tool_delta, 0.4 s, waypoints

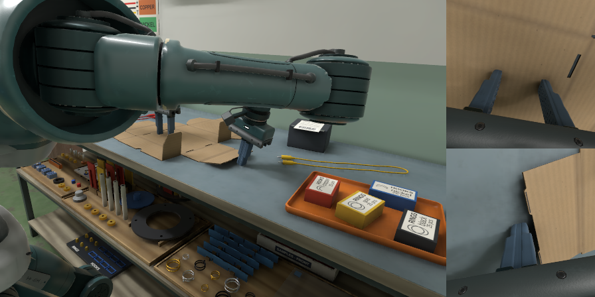R 65 293 713, -17 97 15, -72 -23 66, 0. L -186 292 934, 1 100 1, -75 0 67, 50. Base. Camera 307, 1 34 94, 100 -4 0

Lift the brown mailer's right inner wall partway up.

R499514498481500500500 L501500514500501500499 B500500500
